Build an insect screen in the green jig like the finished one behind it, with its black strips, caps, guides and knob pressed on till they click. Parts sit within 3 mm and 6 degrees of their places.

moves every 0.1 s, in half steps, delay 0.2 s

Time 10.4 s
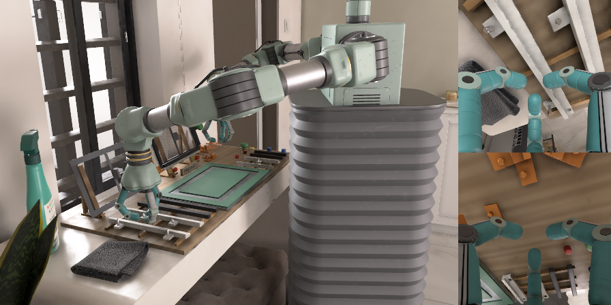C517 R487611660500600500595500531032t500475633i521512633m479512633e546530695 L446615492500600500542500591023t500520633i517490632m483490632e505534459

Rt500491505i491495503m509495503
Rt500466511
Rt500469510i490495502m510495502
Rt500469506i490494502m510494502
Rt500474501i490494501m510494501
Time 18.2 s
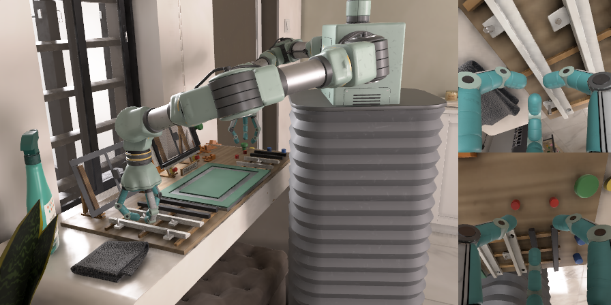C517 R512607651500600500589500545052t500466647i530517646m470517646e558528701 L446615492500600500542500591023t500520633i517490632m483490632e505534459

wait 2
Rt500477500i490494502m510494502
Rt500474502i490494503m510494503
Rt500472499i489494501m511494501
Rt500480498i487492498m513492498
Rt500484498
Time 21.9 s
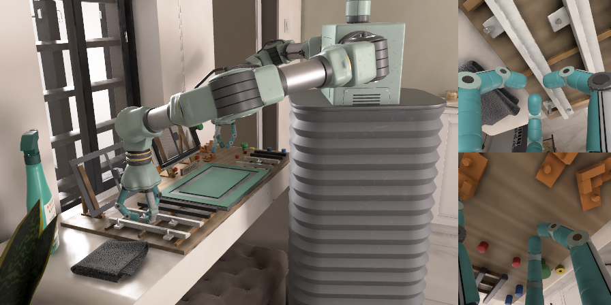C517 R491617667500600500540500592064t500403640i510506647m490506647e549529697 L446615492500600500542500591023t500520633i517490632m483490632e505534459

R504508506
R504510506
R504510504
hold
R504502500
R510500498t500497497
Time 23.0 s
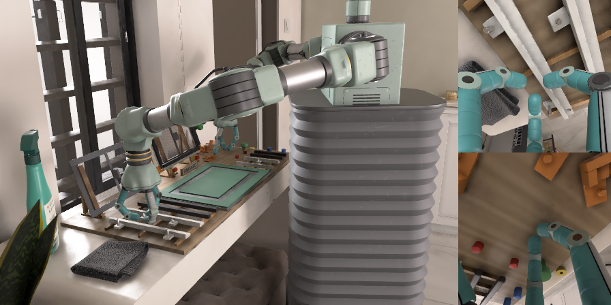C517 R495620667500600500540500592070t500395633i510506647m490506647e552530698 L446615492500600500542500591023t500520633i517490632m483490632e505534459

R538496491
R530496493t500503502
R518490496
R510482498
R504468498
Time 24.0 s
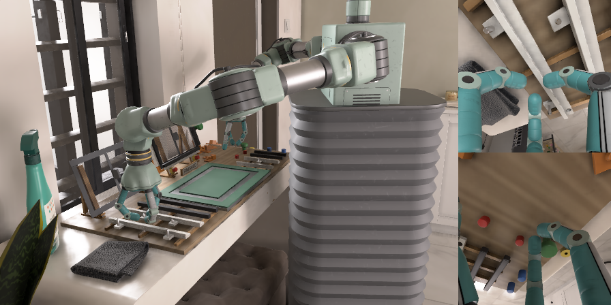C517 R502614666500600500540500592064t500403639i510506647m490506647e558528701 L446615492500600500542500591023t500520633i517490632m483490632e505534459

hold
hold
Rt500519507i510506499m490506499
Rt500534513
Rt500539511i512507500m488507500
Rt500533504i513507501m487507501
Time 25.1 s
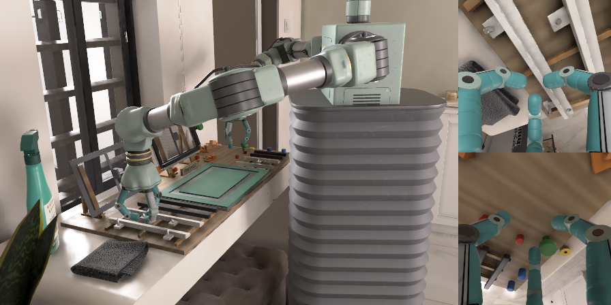C517 R502614666500600500540500592055t500460649i529516647m471516647e558528701 L446615492500600500542500591023t500520633i517490632m483490632e505534459

R492494484t500501500
R483490470500502500500
R475488457500520500500
R473488455498542500500 L502498498
R477494462496568500500
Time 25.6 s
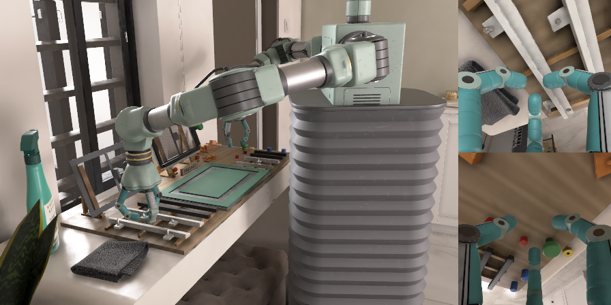C517 R500613664500600500540500592051t500466647i529517647m471517647e556528700 L446615492500600500542500591023t500520633i517490632m483490632e505534459

R485498472496584500500
R490500480496592502500e486512492
R492502482496596502500
R488504476496596504500
R483506468496596504500
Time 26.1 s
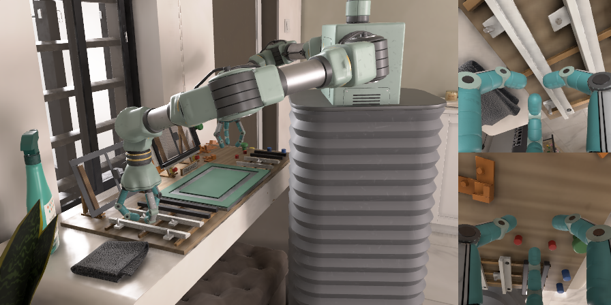C517 R496613657499600497584502555051t500466647i529517647m471517647e551530697 L446615492500600500542500591023t500520633i517490632m483490632e505534459

R473508453496590504500
R465510441496580502500
R463512439498558502500
R469512447498534502500
R479516464500516502500
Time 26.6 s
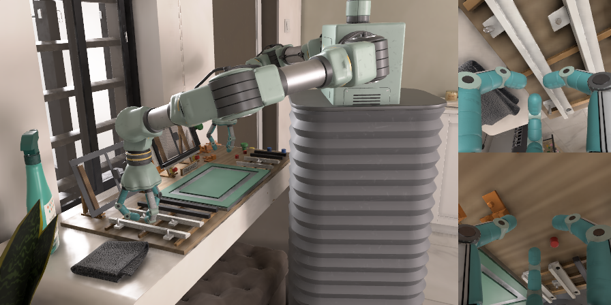C517 R490615647495600496600505498051t500466647i529517647m471517647e544535694 L446615492500600500542500591023t500520633i517490632m483490632e505534459

R492518482
R500520494
R502516500
R504512500
R504506500
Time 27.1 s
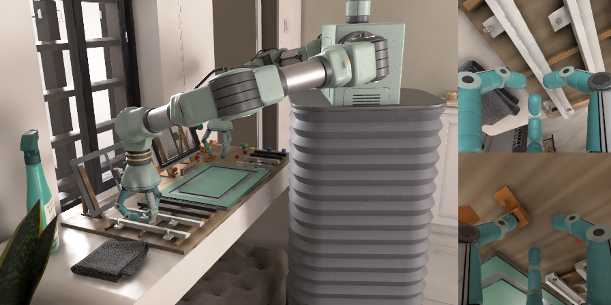C517 R487619643494600497599505491051t500466647i529517647m471517647e541538691 L446615492500600500542500591023t500520633i517490632m483490632e505534459

R510504502
R520504504t500499500
R534504505
R546504509
R554502511t500502501
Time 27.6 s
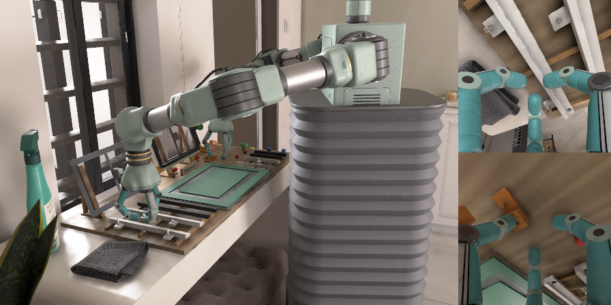C517 R489619643493600497599507491052t500465646i529517647m471517647e542539692 L446615492500600500542500591023t500520633i517490632m483490632e505534459

R556502511t500504501
R550502509t500505500
R540502507t500506499
R526498503
R514490502t500503499
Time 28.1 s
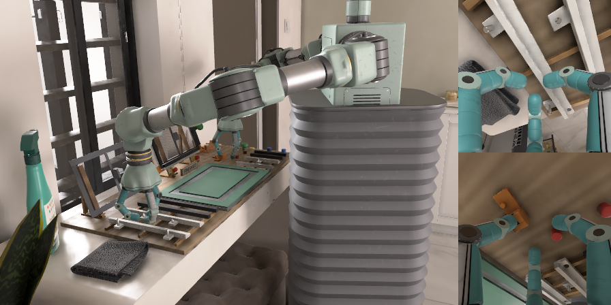C517 R498619645493600497599507491050t500468647i529517647m471517647e549538695 L446615492500600500542500591023t500520633i517490632m483490632e505534459

R506476502t500499499
R502464500t500496499
R502468500t500496500
Rt500498501
hold
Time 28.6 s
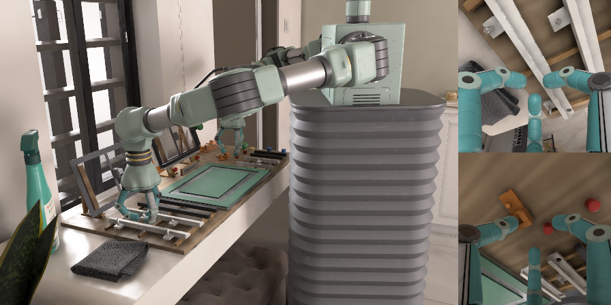C517 R499615646494600497599506491051t500467646i529517647m471517647e550536696 L446615492500600500542500591023t500520633i517490632m483490632e505534459

hold
hold
R498492498500498500500t500496493i502501490m498501490e490492496
R496486498500492498500t500500490i499499486m501499486
R488482500502482496500t500503487i498499488m502499488
R480486502504472494500t500507492i494497494m506497494
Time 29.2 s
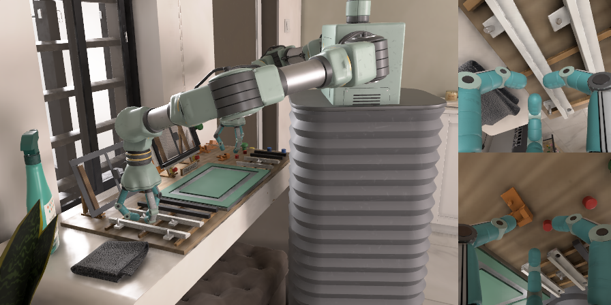C517 R499614646494600497600505492050t500465640i528516638m472516638e550535696 L446615492500600500542500591023t500520633i517490632m483490632e505534459

R474494503506462494500t500506496i497499498m503499498
R474504503506460494500i495497500m505497500
R478512502506468496500t500503500i497498500m503498500
R486516502504480496500t500496502i496497498m504497498
R494512500502490498500t500502500i499499500m501499500
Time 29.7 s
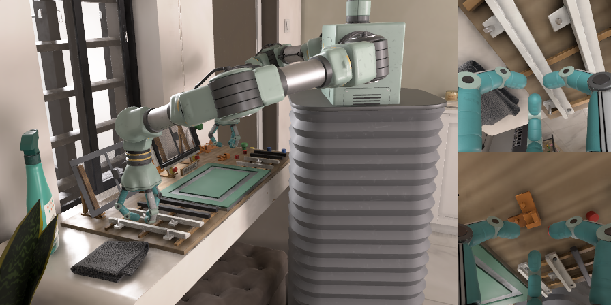C517 R494614646499600499599501515036t500473633i522513633m478513633e544533693 L446615492500600500542500591023t500520633i517490632m483490632e505534459

Rt500503499
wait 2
R502498500
hold
R502506500
R502518500
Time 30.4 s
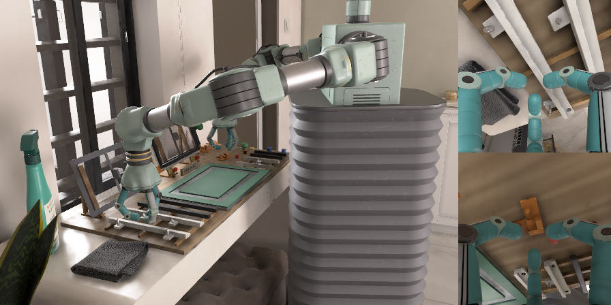C517 R493616646500600500598500520033t500475632i521512633m479512633e542534692 L446615492500600500542500591023t500520633i517490632m483490632e505534459

R502532500
R502538500
R502534500
R502524498
R502514498
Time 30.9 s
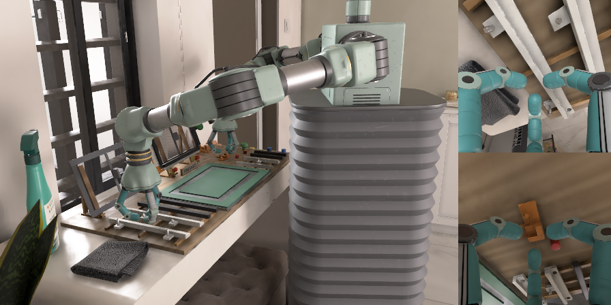C517 R493621647500600500598500519033t500475632i521512633m479512633e542537691 L446615492500600500542500591023t500520633i517490632m483490632e505534459

R502506500
hold
hold
R502498500
hold
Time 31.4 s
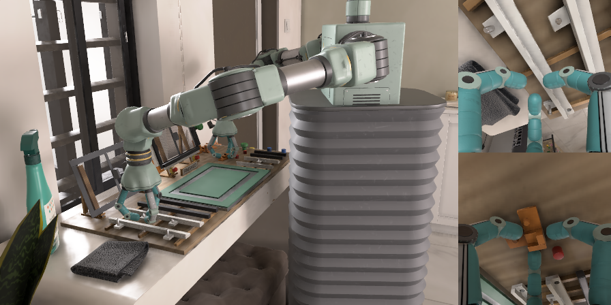C517 R493624647500600500598500520033t500475632i521512633m479512633e541538691 L446615492500600500542500591023t500520633i517490632m483490632e505534459

Rt500504500i496498500m504498500
hold
Rt500504500i495498500m505498500
Rt500503500i496498500m504498500
Rt500501500i496497500m501500500
Rt500500499i498498498m502498498
Rt500503497i494496495m507496495
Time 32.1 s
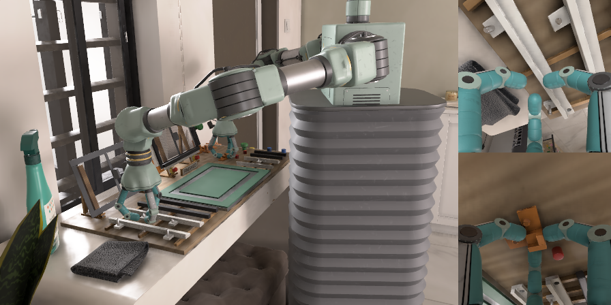C517 R493624646500600500598500520023t500480633i516510633m483510633e541538691 L446615492500600500542500591023t500520633i517490632m483490632e505534459

Rt500506496i491495493m510494493
R502496500t500505497i493497496m507496496
R502484500t500504498
R504470496
R508454486500498502500
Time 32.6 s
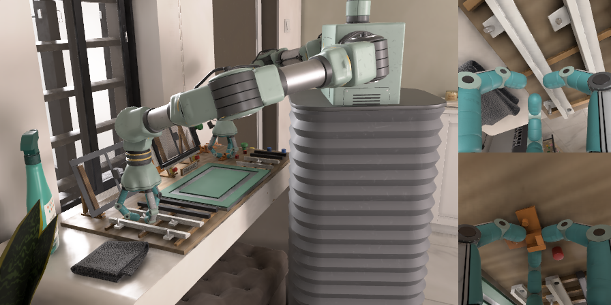C517 R493624647500600500598500520022t500480632i516509632m484509632e541538691 L446615492500600500542500591023t500520633i517490632m483490632e505534459

R515446470t500505498
R527444445500496504500m508495495
R540448421500494504500i493496495
R554456393498492508500t500505497
R563466375498490508500e449502465
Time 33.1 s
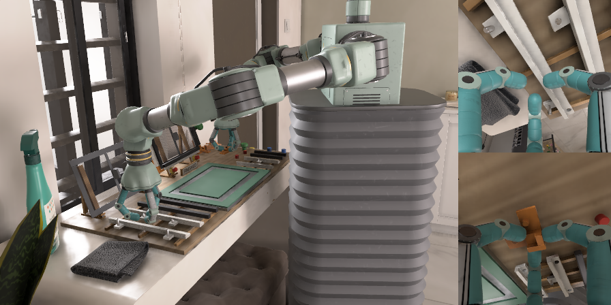C517 R496614639498600500598502521022t500480632i516509632m484509632e541534691 L446615492500600500542500591023t500520633i517490632m483490632e505534459

R569478361496488510500i492496495m509495494e433514445
R573490354496488510500i492495495e418524428
R571504358496488510500t500506497m509494494
R567514367496488510500
R558526387496490508500
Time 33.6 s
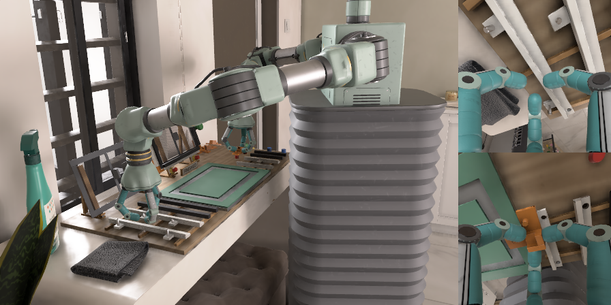C517 R510610612491600498595509529022t500480632i516509632m484509632e528537681 L446615492500600500542500591023t500520633i517490632m483490632e505534459

R548532411496494506500i491495494
R533538441m510494493
R519536468498498502500
R510526488
hold
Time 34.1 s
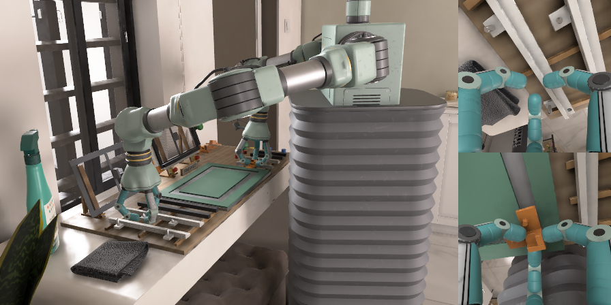C517 R518617594487599496594513533022t500480632i516509632m484509632e517547665 L446615491500600500542500591023t500520633i517490632m483490632e505534459

R502504500
hold
hold
hold
hold
hold
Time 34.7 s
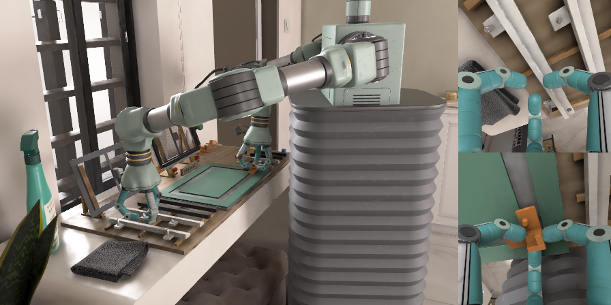C517 R518619593487599495593514533022t500480632i516509632m484510632e518549665 L446615492500600500542500591023t500520633i517490632m483490632e505534459

R502498502
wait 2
R502502502500504500500i491494494m509493493
R500506502500506500500
R502508500
R502508500
R506506500500502498500
R506504502502500494500
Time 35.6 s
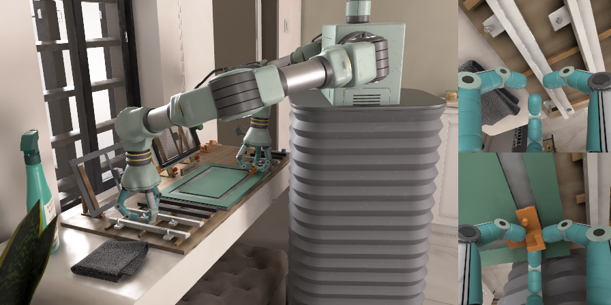C517 R518620593487599496594513531022t500480632i515509632m484509632e518550665 L446615492500600500542500591023t500520633i517490632m483490632e505534459

R504502502504500490500
R502502502504500486500
R500502500504500486500
R500502500504500490500
R502500500502500494500
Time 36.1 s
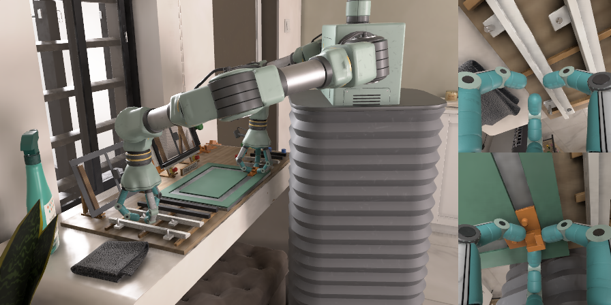C517 R519621594493600497595507531022t500480632i515509632m484509632e518550664 L446615491500600500542500591023t500520633i517490632m483490632e505534459

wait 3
Rt500505497i494496496m507494495
Rt500502499i498499499m503498499
Rt500499500i501500500m499500500
Rt500498500i502501500m498501500
Rt500496500i503502500m497502500
Rm497502500
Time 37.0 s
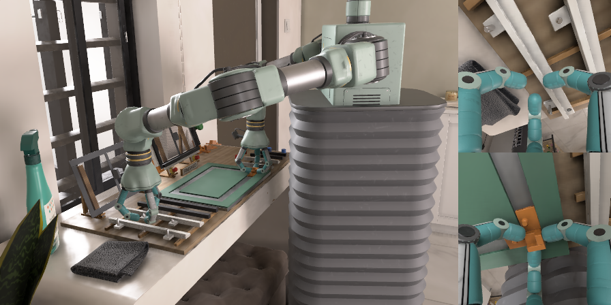C517 R519621594497600499595503531024t500478632i517509632m483509632e517550663 L446615492500600500542500591023t500520633i517490632m483490632e505534459

Ri503502500
Rm498501500
R502494502
R502480502t500501500i501501500
R500464506500502500500
R491448526500508498500
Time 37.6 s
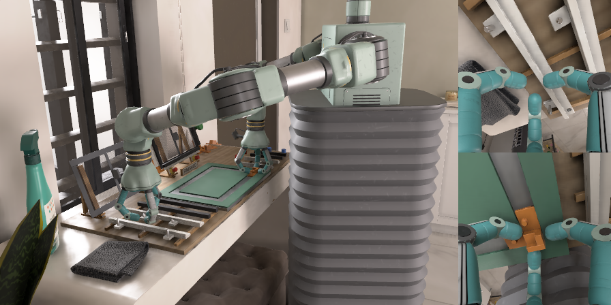C517 R519621594497600499595503531032t500475632i520511632m479511632e517550663 L446615492500600500542500591023t500520633i517490632m483490632e505534459

R481442554500518496500m500501500
R468444591500534494500
R460454617500550492500t500499501
R455464633500564488500
R453472639498572486500
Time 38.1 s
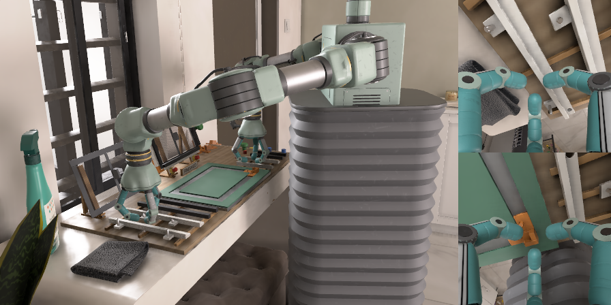C517 R515612603499600499598501519032t500476632i521512632m479512632e524541675 L446615491500600500542500591023t500520633i517490632m483490632e505534459

R451480639496576486500
R451484639494578488500
R453490639494578488500
R453492641492578490500e571482545
R453496641492578490500
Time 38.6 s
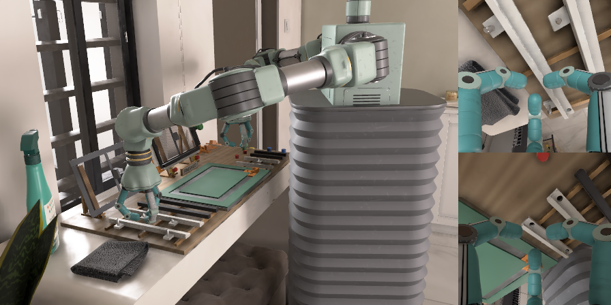C517 R505607631507600494594491468032t500475633i521512632m479512632e543537692 L446615492500600500542500591023t500520633i517490632m483490632e505534459

R451498641490578492500
R453500639490578492500
R453504639488578494500
R453506639488578496500
R453512639488576498500
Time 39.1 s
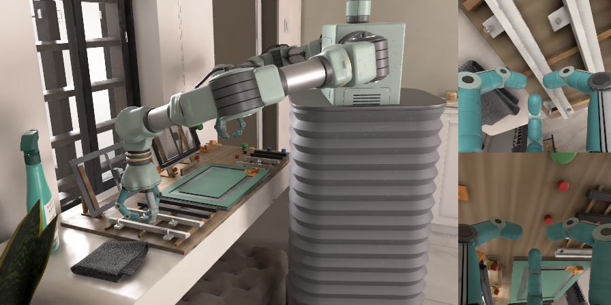C517 R495607660508598483562481424032t500475633i521512632m479512632e554535699 L446615492500600500542500591023t500520633i517490632m483490632e505534459

R453516641488576500500
R455524639488574500500
R457532635488568502500
R461540623490560502500
R470548597494542502500
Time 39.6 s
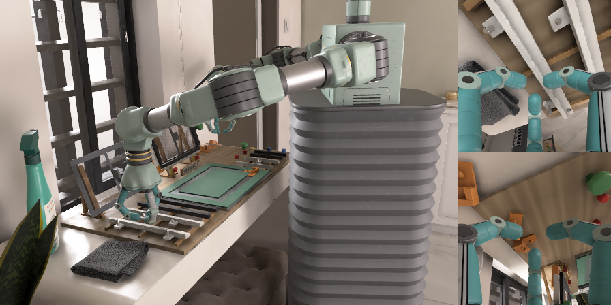C517 R484611688497596471514472405032t500475633i521512632m479512632e554538698 L446615492500600500542500591023t500520633i517490632m483490632e505534459

R479548564498524502500
R491536532
hold
hold
hold
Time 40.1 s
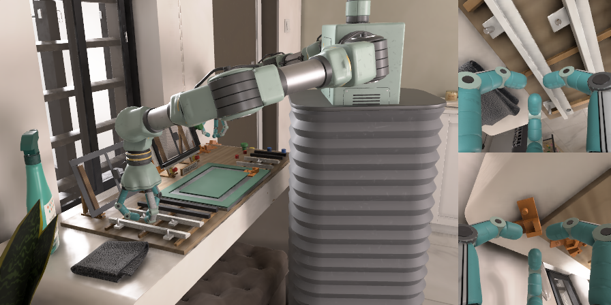C517 R478620705489594469492468406032t500475633i521512632m479512632e546544692 L446615492500600500542500591023t500520633i517490632m483490632e505534459

hold
hold
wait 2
R504494494
hold
hold
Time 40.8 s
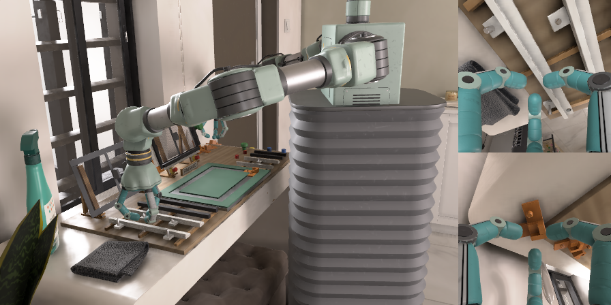C517 R478620705489595469492468405032t500475633i521512632m479512632e546544692 L446615492500600500542500591023t500520633i517490632m483490632e505534459

hold
hold
R502504494502502498500
R502512490504502496500
R502520488
R502520488
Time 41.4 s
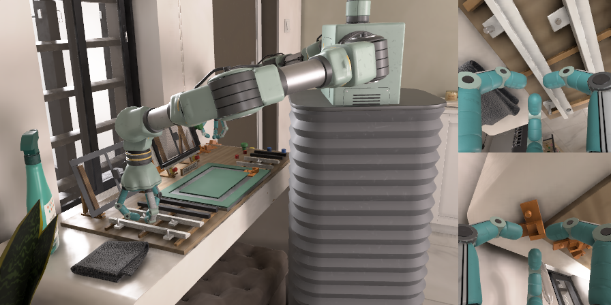C517 R478621704490595470492469405032t500475633i521512632m479512632e546544692 L446615492500600500542500591023t500520633i517490632m483490632e505534459

R502516492
R500510492
hold
hold
hold
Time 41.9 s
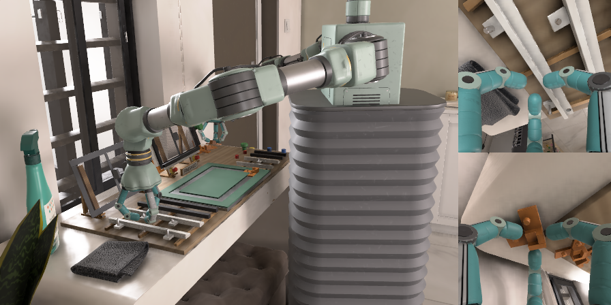C517 R478625703491595471491470405032t500475633i521512632m479512632e545546691 L446615492500600500542500591023t500520633i517490632m483490632e505534459

hold
Rt500505500i496498500m504497500
hold
Rt500505500m504497500
Rt500504500i496498500m504498500
Rt500499500i500499500m501500500
Rt500501498i496497497m504498497
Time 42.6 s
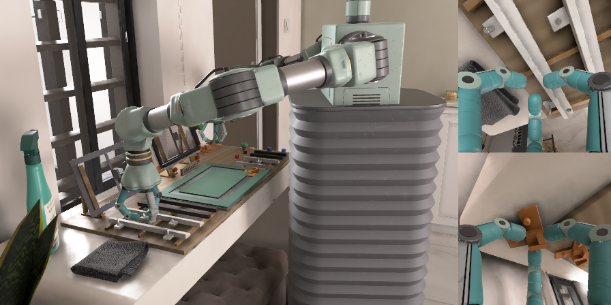C517 R478625703491595471491470405023t500480633i517510633m483510633e545546691 L446615492500600500542500591023t500520633i517490632m483490632e505534459

Rt500505496i492495494m508495494
Rt500508495i490494493m510494493
R504492496t500507496i490495494
R508480496
R516470488
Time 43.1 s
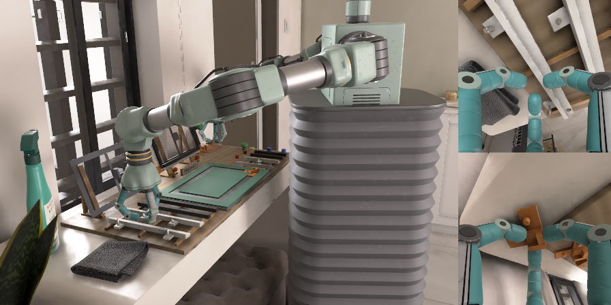C517 R478625703491595471491470405022t500480632i516509632m484509632e545546691 L446615492500600500542500591023t500520633i517490632m483490632e505534459

R531462475i491494494
R545458455502500500500
R555456431502498500500
R554456405504496498500
R552458381504494498500
